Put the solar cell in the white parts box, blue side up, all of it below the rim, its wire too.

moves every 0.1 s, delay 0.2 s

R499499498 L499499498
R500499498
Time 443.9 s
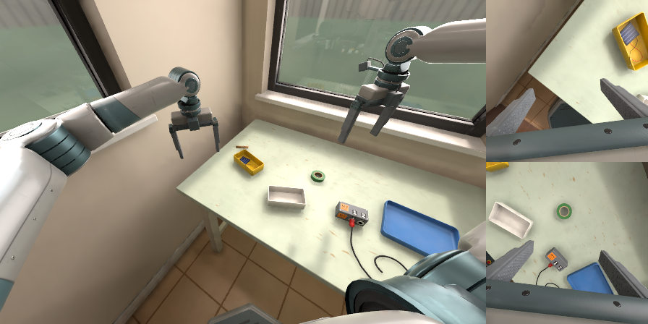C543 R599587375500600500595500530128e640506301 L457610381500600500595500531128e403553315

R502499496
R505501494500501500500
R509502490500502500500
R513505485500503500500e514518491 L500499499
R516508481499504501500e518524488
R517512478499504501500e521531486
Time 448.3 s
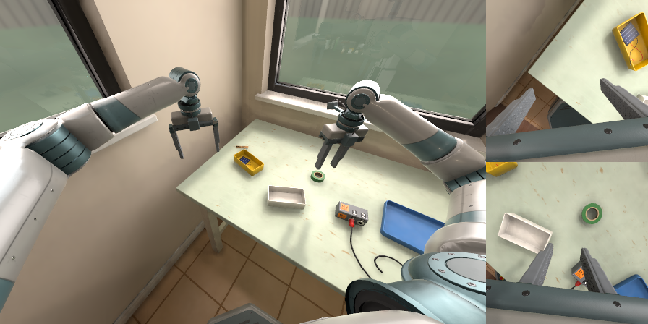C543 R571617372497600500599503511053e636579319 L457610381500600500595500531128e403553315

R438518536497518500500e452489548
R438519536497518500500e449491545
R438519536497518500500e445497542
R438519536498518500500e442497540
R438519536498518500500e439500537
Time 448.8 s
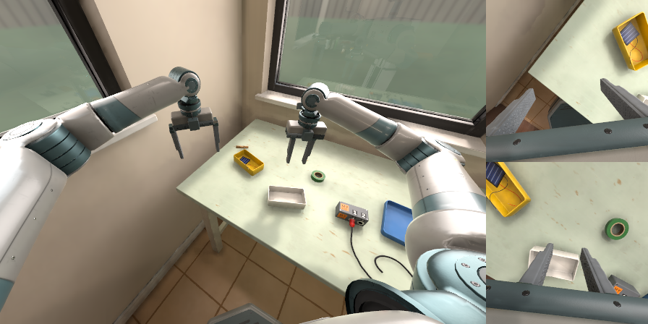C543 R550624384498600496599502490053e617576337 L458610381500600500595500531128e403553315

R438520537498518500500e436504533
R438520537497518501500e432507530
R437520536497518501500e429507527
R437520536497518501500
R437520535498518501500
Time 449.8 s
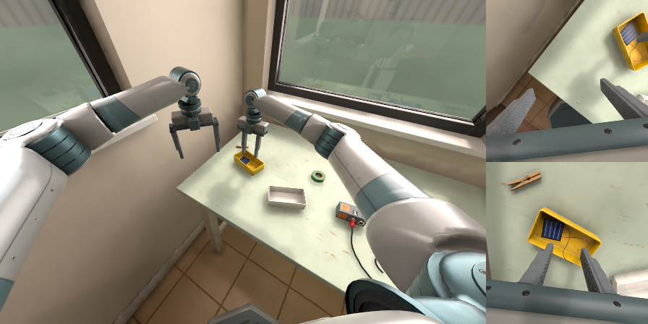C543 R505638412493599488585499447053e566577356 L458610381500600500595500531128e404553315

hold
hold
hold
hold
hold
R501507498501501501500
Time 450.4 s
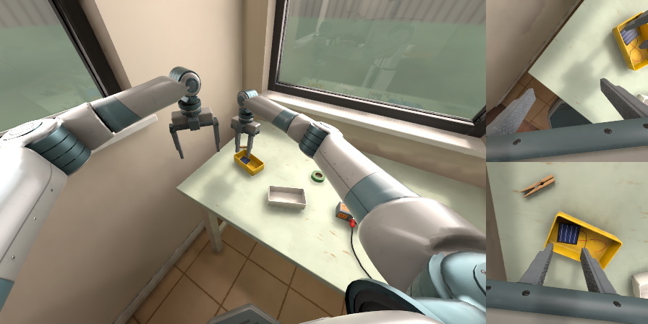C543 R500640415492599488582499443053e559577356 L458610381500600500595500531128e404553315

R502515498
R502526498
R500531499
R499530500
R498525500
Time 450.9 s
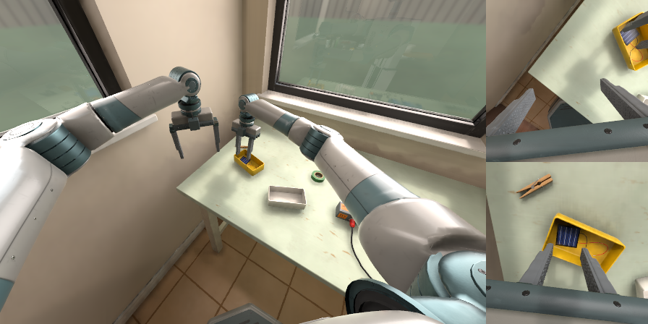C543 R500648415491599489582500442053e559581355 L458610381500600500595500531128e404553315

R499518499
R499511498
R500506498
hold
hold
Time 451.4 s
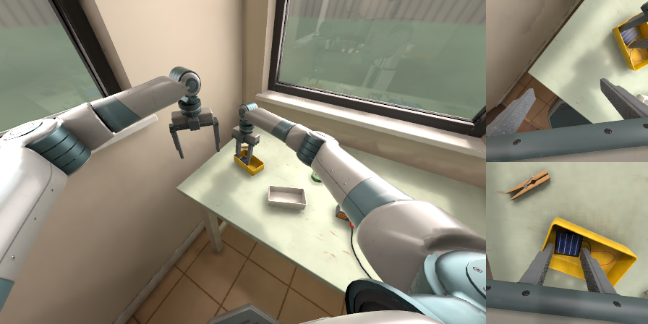C543 R500654415492599489582500442053e558584354 L458610381500600500595500531128e404553315

R500501499500500500493
hold
R499501499500500500493
hold
hold
R500501499501500500504
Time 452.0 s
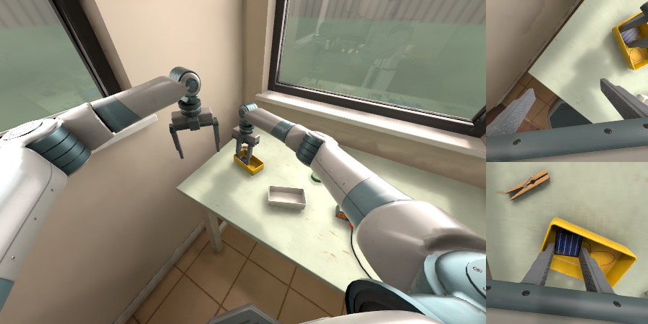C543 R500654415492599489582500442049e557584355 L458610381500600500595500531128e404553316

hold
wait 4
R500495498
R500487498
R500468498
R501449497e504474507
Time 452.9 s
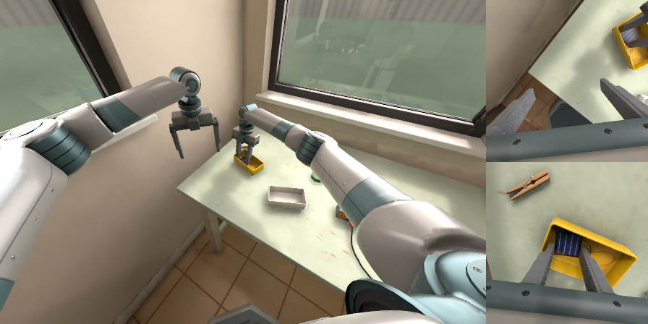C543 R500654415492599489582500442049e558584355 L458610381500600500595500531128e404553315

R502434496
R505430492499498500500
R513440478499493500500
R523455462499487500500
R533474448499482500500e555499493
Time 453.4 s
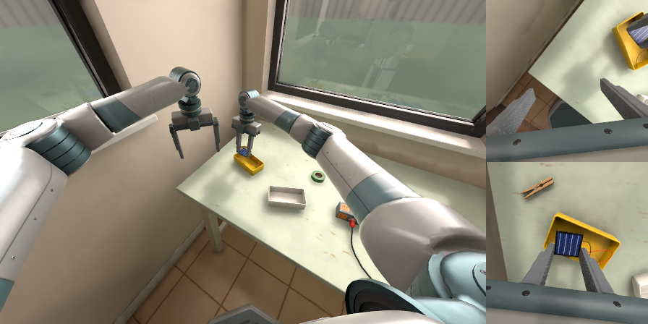C543 R501635414492599490582501443049e563574357 L458610381500600500595500531128e404553315

R538487440499480500500e563498489
R541495435499479500500e564498486
R541499433498479499500e560500483
R541500432498479499500e557503480
R541501432498479499500e554504478
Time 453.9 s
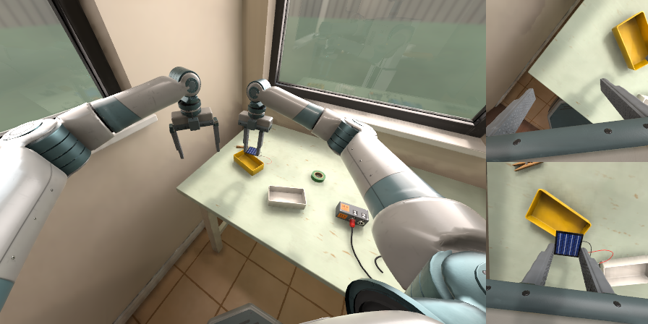C543 R513625395494599489593502463049e587573352 L458610381500600500595500531128e404553315

R540502432498479499500
R540504433499479500500
R538506436499480500500
R536508441499481500500
R529508452498485499500
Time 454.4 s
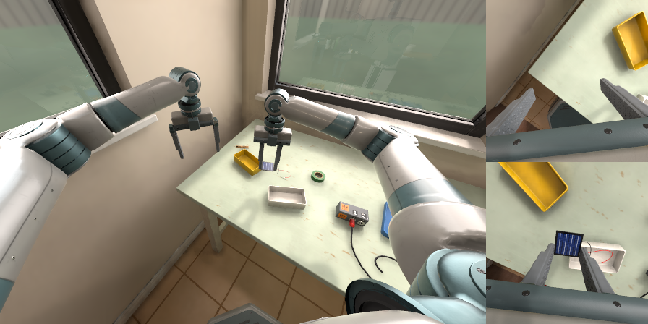C543 R530627368498599488600501492049e608574344 L458610381500600500595500531128e404553315

R521507464498488499500
R512504478
R506502488
hold
hold
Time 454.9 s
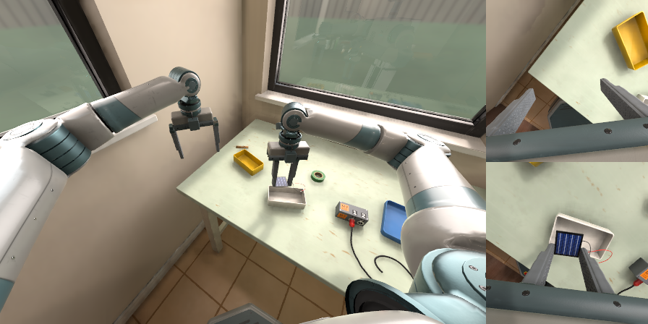C543 R538629356501599486600500507049e617575338 L458610381500600500595500531128e404553316

hold
R499499498
hold
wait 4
R499507499501495500500
R499517500501490500500
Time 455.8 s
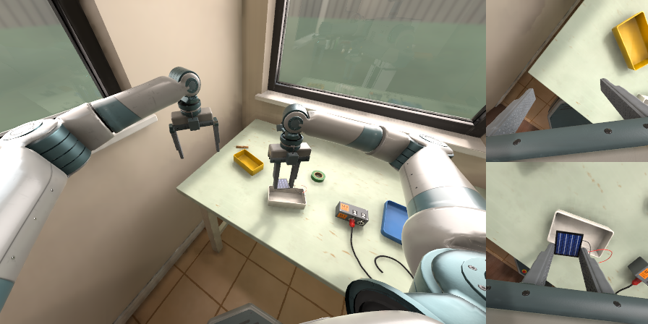C543 R538629355501599486600500507049e617575338 L458610381500600500595500531128e404553315

R499529501501487500500
R499536501500488500500
R499537501500491500500
R500535501501492500500
R501531500501492500500
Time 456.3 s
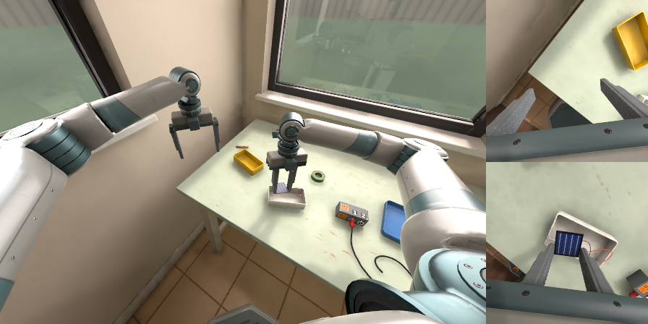C543 R538641356503599486598500521049e616579337 L458610381500600500595500531128e404553315

R502528500501492500500
R502525500
R501522500500499500500
R500518499
R499513499500502500500e498503500
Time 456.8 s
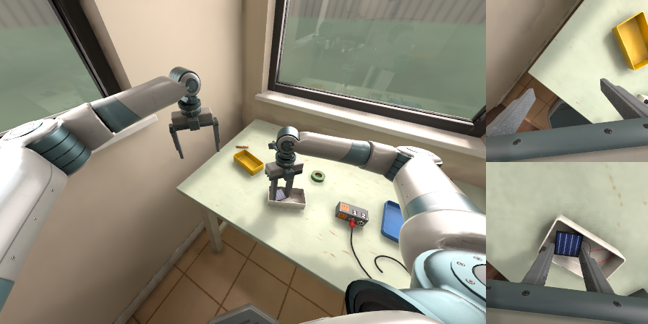C543 R539651356504599487596500528049e616584336 L458610381500600500595500531128e404553315

R499507499
hold
hold
hold
R500500499500500500510
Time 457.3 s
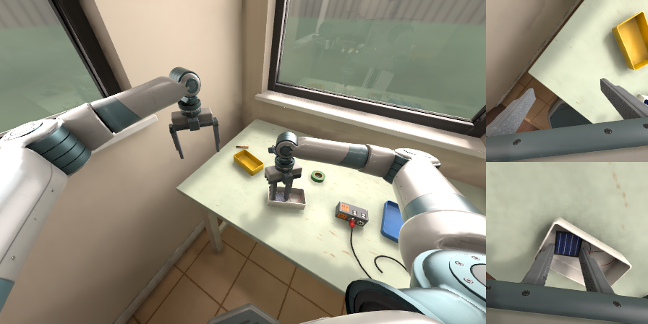C543 R539654356504599487596500527049e616585335 L458610381500600500595500531128e404553316

R500500499500500500506
hold
hold
R499499499
R499494499
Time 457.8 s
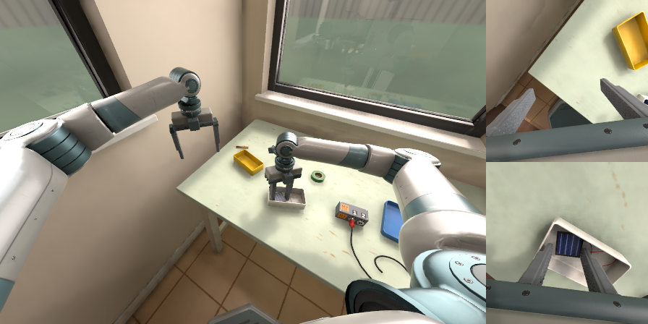C543 R539654356504599487596500527055e616585335 L458610381500600500595500531128e404553316

R499485501
R498467503
R498450505
R497440506
R497437506
R498447505
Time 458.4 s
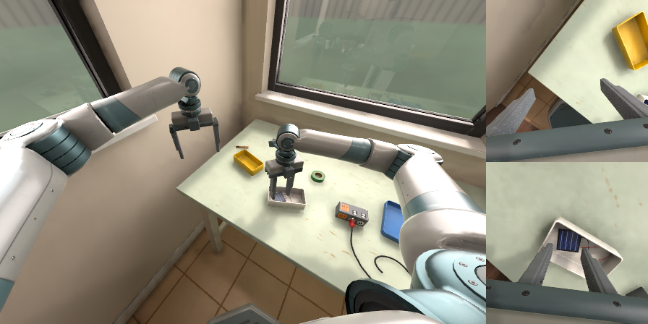C543 R538642358503599487596500527055e615580337 L458610381500600500595500531128e404553315

R498459504e496477509
R499475502
hold
hold
hold
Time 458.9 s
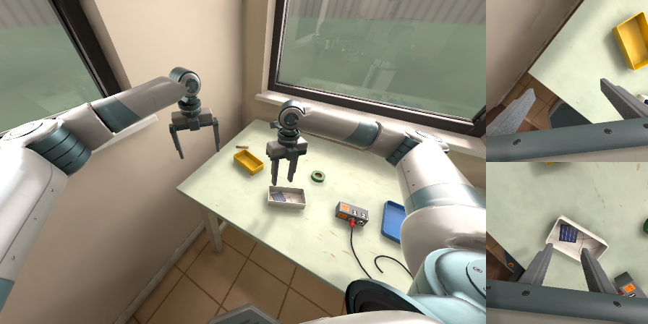C543 R538627360503599487596500527055e614572340 L458610381500600500595500531128e404553315

hold
hold
hold
hold
hold
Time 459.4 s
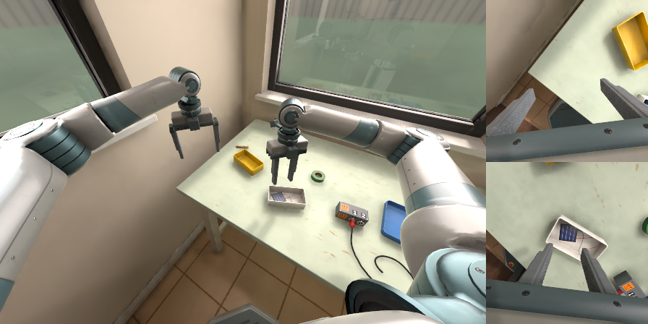C543 R538627360503599487596500527055e614572340 L458610381500600500595500531128e404553315

hold
hold
hold
hold
hold
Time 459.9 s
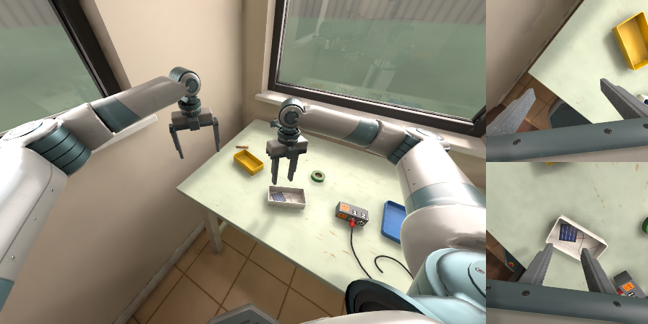C543 R538627360503599487596500527055e614572340 L458610381500600500595500531128e404553315

done
